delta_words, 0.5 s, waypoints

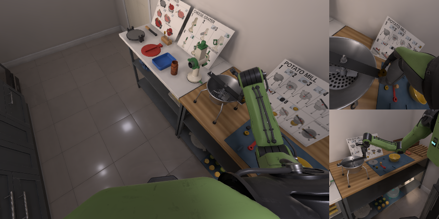R 406 560 414, 0 100 1, 93 0 36, 18, tips 13 22 124, 17 66 125, 7 44 70, -10 41 61. Base. Camera 1633, 0 85 52, 100 0 0

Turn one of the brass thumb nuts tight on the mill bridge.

R right 0 tipaway 0 close 18t491515499i510486498m500500499r500500500 B500500500
